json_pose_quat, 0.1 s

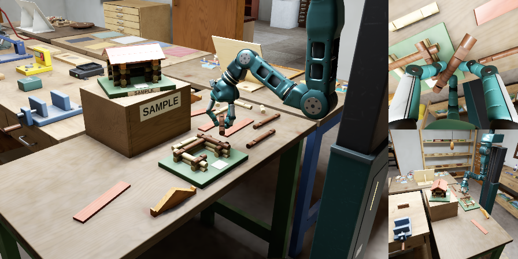R 340 57 112, 0 -1 -100, -78 -63 0, 26, tips 0 -23 152, 17 10 151, -17 10 151. Base. Camera -366 979 648, 61 -66 -44, -73 -68 1
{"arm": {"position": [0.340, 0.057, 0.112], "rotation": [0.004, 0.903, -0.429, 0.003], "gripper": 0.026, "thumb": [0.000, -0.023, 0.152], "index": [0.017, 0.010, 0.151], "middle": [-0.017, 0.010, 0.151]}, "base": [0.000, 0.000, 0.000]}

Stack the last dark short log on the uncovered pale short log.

{"arm": {"position": [0.341, 0.121, 0.112], "rotation": [0.000, 0.962, -0.275, 0.001], "gripper": 0.011, "thumb": [0.000, -0.019, 0.151], "index": [0.016, 0.009, 0.150], "middle": [-0.015, 0.009, 0.150]}}
